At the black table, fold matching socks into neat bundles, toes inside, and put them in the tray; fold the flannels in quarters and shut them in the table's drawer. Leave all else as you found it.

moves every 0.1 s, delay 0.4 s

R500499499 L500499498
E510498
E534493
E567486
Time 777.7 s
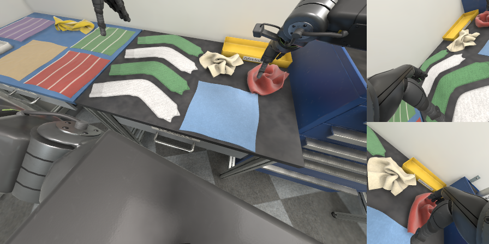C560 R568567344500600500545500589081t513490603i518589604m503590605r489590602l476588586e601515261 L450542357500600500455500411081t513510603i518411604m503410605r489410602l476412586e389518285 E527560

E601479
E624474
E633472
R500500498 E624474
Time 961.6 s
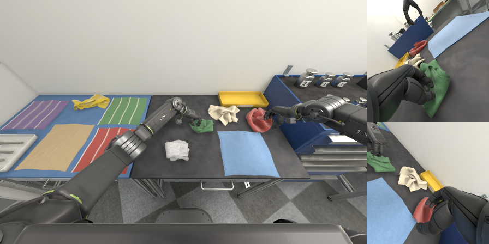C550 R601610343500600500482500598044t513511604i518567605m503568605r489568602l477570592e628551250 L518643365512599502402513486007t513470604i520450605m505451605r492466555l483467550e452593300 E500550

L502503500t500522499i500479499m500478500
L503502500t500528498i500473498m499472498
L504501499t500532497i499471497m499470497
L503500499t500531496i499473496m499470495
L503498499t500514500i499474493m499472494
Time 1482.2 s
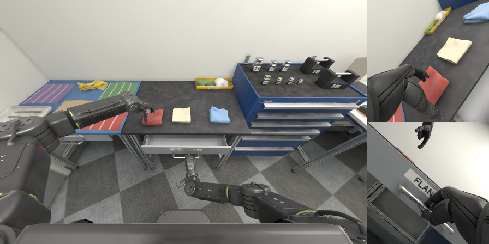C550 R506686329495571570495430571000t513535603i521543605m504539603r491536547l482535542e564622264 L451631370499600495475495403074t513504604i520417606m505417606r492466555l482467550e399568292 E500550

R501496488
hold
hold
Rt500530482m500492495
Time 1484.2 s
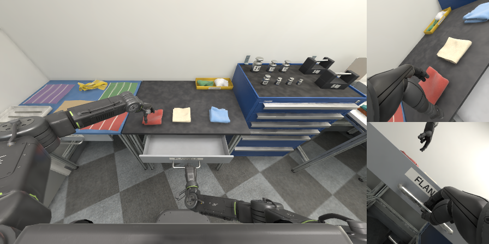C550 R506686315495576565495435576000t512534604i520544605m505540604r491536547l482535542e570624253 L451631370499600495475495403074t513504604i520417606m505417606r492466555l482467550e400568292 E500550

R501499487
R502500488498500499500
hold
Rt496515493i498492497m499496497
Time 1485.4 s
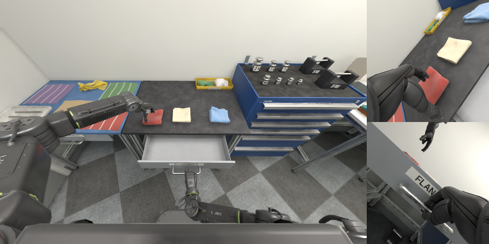C550 R506686308495579562494438578000t512535603i520544605m504540603r491536547l482535542e571625247 L451631370499600495475495403074t513504604i520417606m505417606r492466555l482467550e400568292 E500550

R502499485498499500500e503501487
R502499485498500500500e502501485
R501499485i497492497
R501499485498500499500
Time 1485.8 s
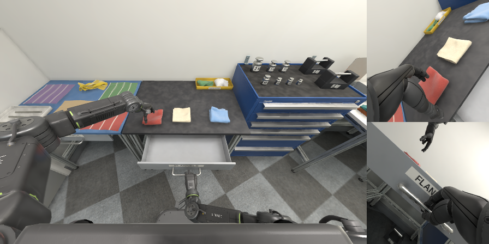C550 R506686305495579561494439579000t512535603i520544605m504540603r491536547l482535542e572625245 L451631370499600495475495403074t513504604i520417606m505417606r492466555l482467550e400568292 E500550

R502499486
R502499487
R502499488499500500500
R502499490
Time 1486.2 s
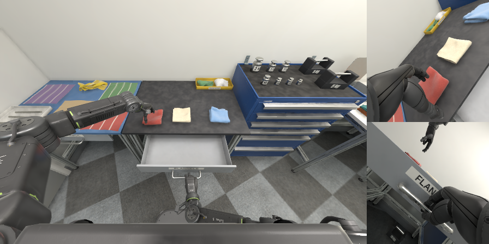C550 R506686301495581559494441580000t512535604i520544605m504540603r491536547l482535542e573625241 L451631370499600495475495403074t513504604i520417606m505417606r492466555l482467550e400568292 E500550

R502499492
hold
hold
hold
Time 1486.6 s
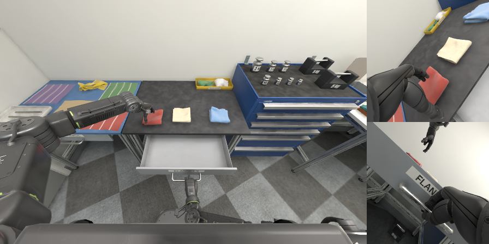C550 R506686298496581558494442581000t512535604i519544605m504540603r491536547l482535542e573625239 L451631370499600495475495403074t513504604i520417606m505417606r492466555l482467550e400568292 E500550

Rt497510496i499493497m500496498
Rt499504499i500498499m500499499
Rt500499500i500501500m500501500
Rt500499500i500501500
Rt499498500i499502500m500502500
Rt500498500i499502500m500502500
Rt500494500i500506500m500507500r500499501l500500501
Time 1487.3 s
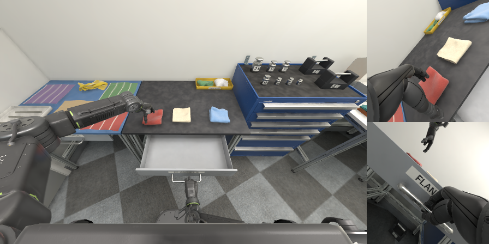C550 R506686297496581558494442581000t512534604i520545605m504541604r491536547l482535542e573625239 L451631371499600495475495403074t513504604i520417606m505417606r492466555l482467550e400568293 E500550

Rt500489500i500513499m500516500l501498502
Rt500487500i501513500m501520500r500498505l500499503
Rm501513501r500499504l501499505
Rm501505501l500499505
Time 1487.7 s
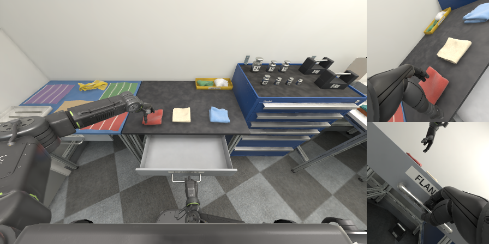C550 R506686297496581558494442581004t512530604i519549606m504545604r491536547l482535542e573625239 L451631371499600495475495403074t513504604i520417606m505417606r492466555l482467550e400568293 E500550

Rt501498500r500501503
Rr500501503
Rr500500502l501500501
Rr500500502
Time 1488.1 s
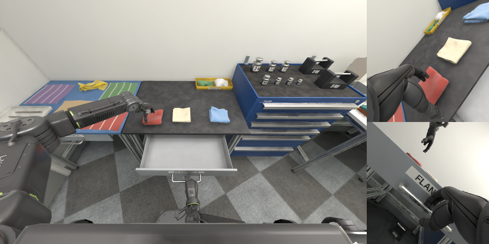C550 R506686297496582558494442581031t512518604i520561605m505563605r491534552l482533547e573625239 L451631371499600495475495403074t513504604i520417606m505417606r492466555l482467550e400568293 E500550

hold
Rr500499501l500500501
hold
hold
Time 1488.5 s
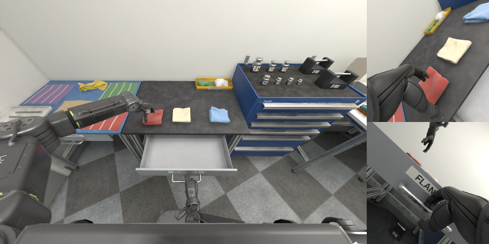C550 R506686297496582558494442581032t513517604i520562605m505562605r492534555l482533550e573625239 L451631371499600495475495403074t513504604i520417606m505417606r492466555l482467550e400568293 E500550

R501492492t500494500i500506500m501505500e505499490
R502483485499500500500m501506500e510498481
R502472484497500500500e515496479
R501465489494500500500t500497500m500502500
R500459496489500499500
R498454501486500499500e511495486
R498452504484500499500e505497485
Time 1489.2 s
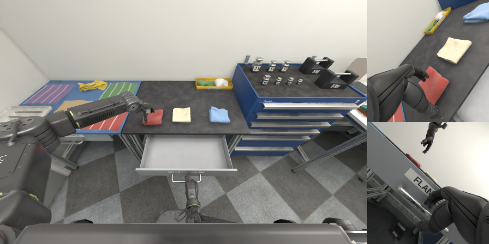C550 R506680293496583556494444583043t513512604i520567605m506568605r492534555l482533550e576625235 L451631371499600495475495403074t513504604i520417606m505417606r492466555l482467550e400568293 E500550

R497452506484500499500e496500482
R498456513485500499500e487503485
R498460522487500499500e477506490
R498464533488500499500e468509499
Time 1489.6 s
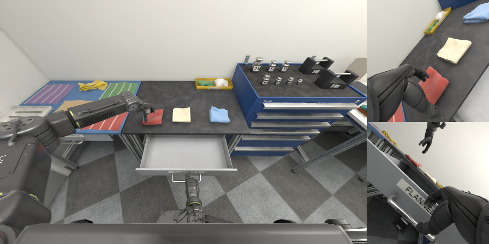C550 R506666293497591542494458590044t512511604i520567605m505568605r492534555l482533550e580623230 L451631371499600495475495403074t513504604i520417606m505417606r492466555l482467550e400568293 E500550

R498468542489500499500e461511508
R498472548490499499500e456511516
R498477550491499499500e458509527
R498481548492500500500e466506537
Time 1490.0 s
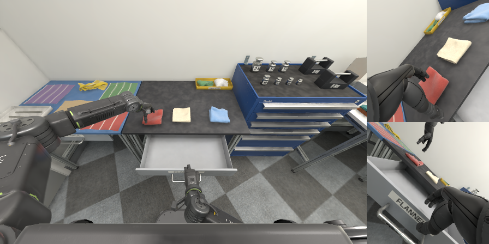C550 R505654300498596527493473596044t513511604i520567605m505568605r492534555l482533550e575625227 L451631371499600495475495403074t513504604i520417606m505417606r492466555l482467550e400568293 E500550

R499485543493500500500
R499489530
hold
hold
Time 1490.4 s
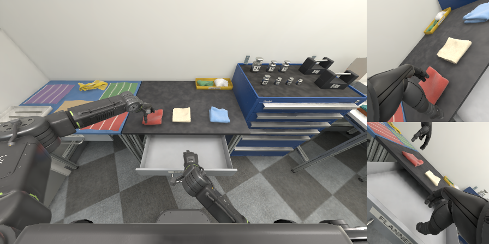C550 R504647314499598517492482598044t513511604i520567605m505568605r492534555l482533550e561628234 L451631371499600495475495403074t513504604i520417606m505417606r492466555l482467550e400568293 E500550

hold
hold
R501500499
hold
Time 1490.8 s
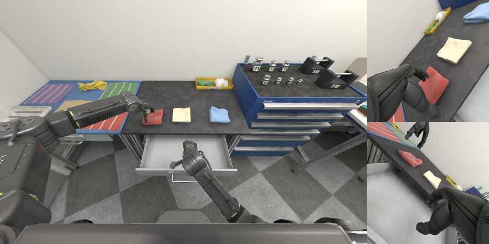C550 R504645322499599514492486599044t513511604i520567605m505568605r492534555l482533550e558628241 L451631371499600495475495403074t513504604i520417606m505417606r492466555l482467550e400568293 E500550

hold
R502501499
hold
hold
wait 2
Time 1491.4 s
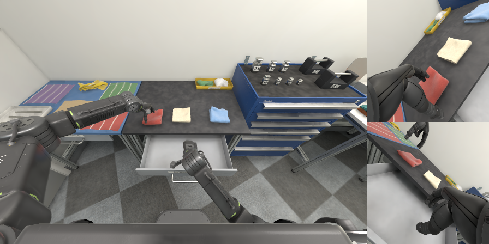C550 R504645322499599514492486599044t513511604i520567605m505568605r492534555l482533550e558628241 L451631371499600495475495403074t513504604i520417606m505417606r492466555l482467550e400568293 E500550

R499498514499500500500
R497497530498500500500
R495496546497500500500
R494496553496500499500
R493496557496500500500
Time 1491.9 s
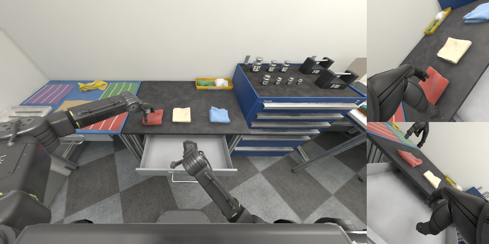C550 R504645322499599514492486599044t513511604i520567605m505568605r492534555l482533550e558628242 L451631371499600495475495403074t513504604i520417606m505417606r492466555l482467550e400568293 E500550

R493496560495500500500
R494496561495500500500e487476559
R494496561495500500500e492470563
R495496560495500500500e498465563
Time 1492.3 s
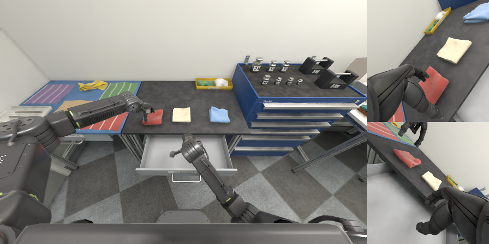C550 R502644338499600509492491599044t513511604i520567605m505568605r492534555l482533550e552625256 L451631371499600495475495403074t513504604i520417606m505417606r492466555l482467550e400568293 E500550

R497497558495500500500e495461559
R498498554495500500500e494458555
R499499549495500500500e493455550
R500503545e492454544
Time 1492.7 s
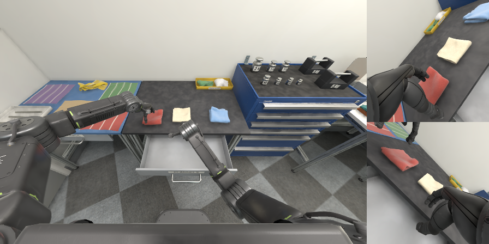C550 R500644355500600503492497600044t513511604i520567605m505568605r492534555l482533550e548617275 L451631371499600495475495403074t513504604i520417606m505417606r492466555l482467550e400568293 E500550

R501508541498500500500e488454538
R503513532499501500500e485460529
R503516524e482467521
R503516513e485478512
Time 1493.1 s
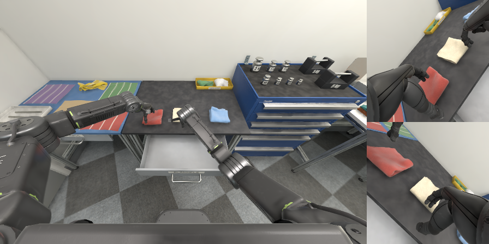C550 R498644374501600496492504600044t513511604i520567605m505568605r492534555l482533550e545603292 L451631370499600495475495403074t513504604i520417606m505417606r492466555l482467550e399568292 E500550

R503515506e487486507
R503513501e491492503
R502512499e490493502
R501511499500500501500e490493502
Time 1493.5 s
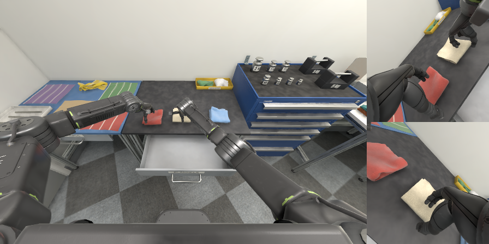C550 R498649383501600494492506600044t513511604i520567605m505568605r492534555l482533550e541592299 L451631370499600495475495403074t513504604i520417606m505417606r492466555l482467550e399568292 E500550

R501509499e490493502
R502506498e492495503
hold
hold
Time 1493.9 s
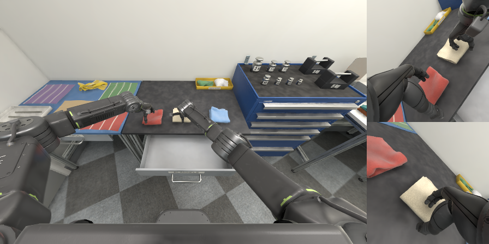C550 R498654384501600495493505600044t513511604i520567605m505568605r492534555l482533550e538590300 L451631370499600495475495403074t513504604i520417606m505417606r492466555l482467550e399568292 E500550

Ri500501500
hold
hold
Rm500501500
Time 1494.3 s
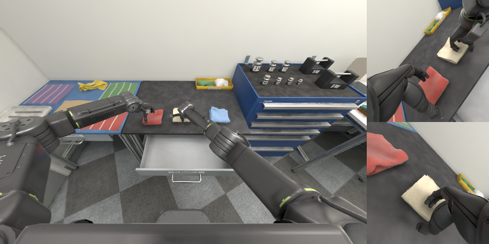C550 R498655385500600495492505600044t513511604i520567605m505567605r492534555l482533550e537589301 L451631370499600495475495403074t513504604i520417606m505417606r492466555l482467550e400568292 E500550

Ri500502500
R502500494
R502500491m500502501
R502501486e519511498
R502501481
R501501477
R501501474i500499500m499499500
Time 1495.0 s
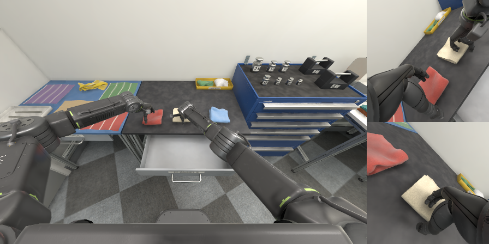C550 R499655384500600495492505600046t513511604i520569605m505569605r492534555l482533550e539590300 L451631370499600495475495403074t513504604i520417606m505417606r492466555l482467550e400568292 E500550

R501501473500500500500i500498500
R501502473501500500500m499498500
R502502473502500500500m500498500
R502503473504500500500i501498500m500498500
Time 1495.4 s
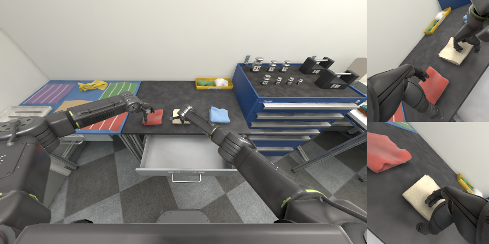C550 R498655378500600496493504600046t513511604i520570605m505569606r492534555l482533550e547595298 L451631370499600495475495403074t513504604i520417606m505417606r492466555l482467550e399568292 E500550

R502503473507500500500
R501504474511500501500m500498500
R502505476515500501500i500498500
R502506478518500502500e519518479
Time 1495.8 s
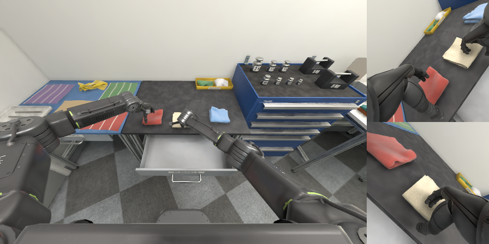C550 R499655370500600499493501600045t513511604i520568605m505568605r492534555l482533550e554601294 L451631370499600495475495403074t513504604i520417606m505417606r492466555l482467550e399568292 E500550

R501507480520500502500
R501507483521500502500
R501507485521500501500
R501507487522500501500
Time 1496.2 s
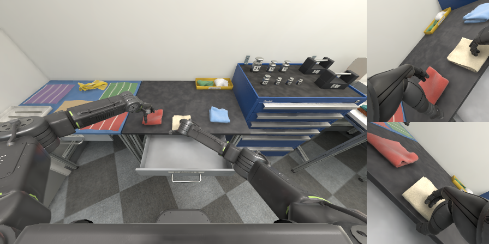C550 R499656364499599514493486599044t513511604i520568605m505568605r492534555l482533550e561607288 L451631370499600495475495403074t513504604i520417606m505417606r492466555l482467550e399568292 E500550

R501508489522500501500
R501507490521500502500
R501507492520500502500
R500506493519500502500m500498499
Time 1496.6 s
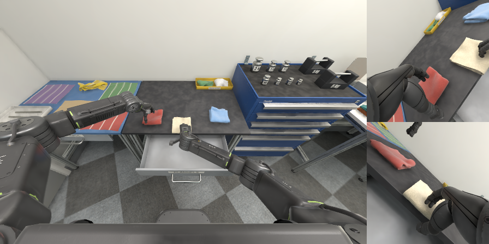C550 R499658360498593537493463593044t513511604i520568605m505568605r492534555l482533550e564613281 L451631370499600495475495403074t513504604i520417606m505417606r492466555l482467550e399568292 E500550

R500506495518500501500
R500505496514499501500
hold
hold
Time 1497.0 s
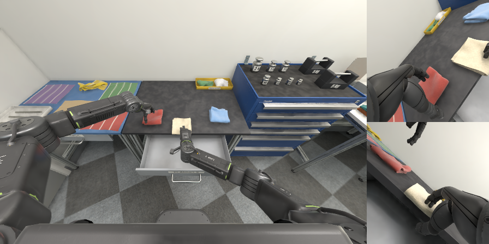C550 R499660358496581559494441581045t513511604i520568605m505568605r492534555l482533550e564617275 L451631371499600495475495403074t513504604i520417606m505417606r492466555l482467550e399568293 E500550

Rm500498500
R501500499501500500500
hold
hold
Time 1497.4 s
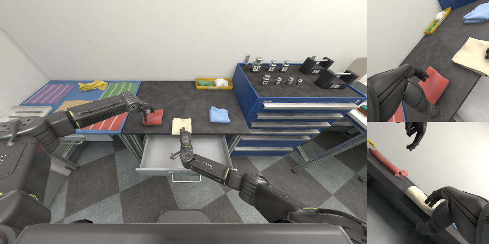C550 R499661358495575566494434575045t513511604i520568605m505568605r492534555l482533550e563618273 L451631371499600495475495403074t513504604i520417606m505417606r492466555l482467550e400568293 E500550

Ri500497500
hold
R501501497502501501500
R501502495505501501500i499498500m500497500
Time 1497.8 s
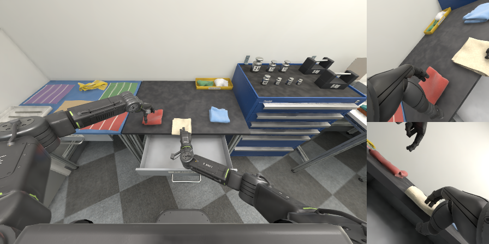C550 R499661358495574567494433574045t513511604i520568605m505568605r492534555l482533550e563618273 L451631371499600495475495403074t513504604i520417606m505417606r492466555l482467550e400568293 E500550

R501503494508500501500
R501503494509500500500
R501502495509500500500m500497500
R500500497507500500500i500497500
R500496500505500501500
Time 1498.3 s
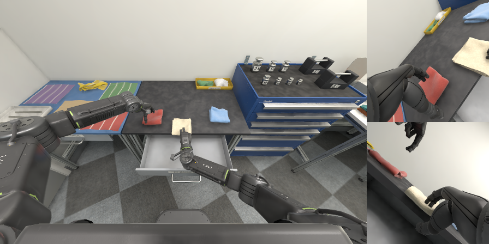C550 R499661357495571570495430571045t513511604i520568605m505568605r492534555l482533550e562618272 L451631371499600495475495403074t513504604i520417606m505417606r492466555l482467550e400568293 E500550

R501493504
R501492508e500495509
R501493513m500499500e498494511
R501495515i501501500m500501500
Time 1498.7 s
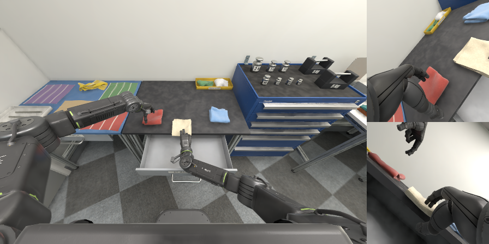C550 R499661357494565576495424564043t513511604i519566605m505567605r492534555l482533550e561619271 L451631371499600495475495403074t513504604i520417606m505417606r492466555l482467550e400568293 E500550

R501497514i501502500m500502500
R501498509
R500499504
Rm500501500
